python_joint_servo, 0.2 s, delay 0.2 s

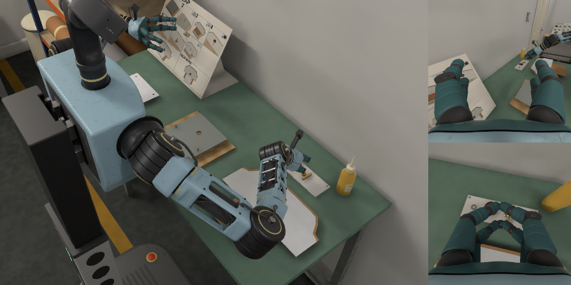R joints 39 58 -63 107 28 -44 138, 563 -221 930, 69 17 -71, 24 -97 1, 0, tips 19 -6 131, 19 7 131, -19 11 130, -19 -7 130. L joints -8 30 40 104 113 -83 24, 444 357 1140, 60 -80 -7, -80 -60 -4, 112, tips 19 66 131, 19 -66 131, -19 -66 131, -19 66 131. Torso joints 789. Base. Camera -197 -825 2004, 40 56 -73, 81 -58 0
right.servo_j([0.675, 1.004, -1.106, 1.867, 0.483, -0.774, 2.403])
right.gripper.move(0.000)
right.move_thumb(0.019, -0.006, 0.131)
right.move_index(0.019, 0.007, 0.131)
right.move_middle(-0.019, 0.011, 0.130)
right.move_ring(-0.019, -0.007, 0.130)
left.servo_j([-0.133, 0.527, 0.696, 1.823, 1.975, -1.441, 0.416])
left.gripper.move(0.112)
left.move_thumb(0.019, 0.066, 0.131)
left.move_index(0.019, -0.066, 0.131)
left.move_middle(-0.019, -0.066, 0.131)
left.move_ring(-0.019, 0.066, 0.131)
torso.move(0.789)
base.move(0.000, 0.000, 0.000)

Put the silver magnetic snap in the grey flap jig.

right.servo_j([0.682, 0.904, -1.205, 2.009, 0.440, -0.819, 2.317])
right.move_thumb(0.019, -0.003, 0.130)
right.move_index(0.019, 0.003, 0.129)
right.move_middle(-0.019, 0.008, 0.129)
right.move_ring(-0.019, -0.004, 0.129)
left.servo_j([-0.133, 0.526, 0.695, 1.821, 1.974, -1.441, 0.413])
torso.move(0.790)
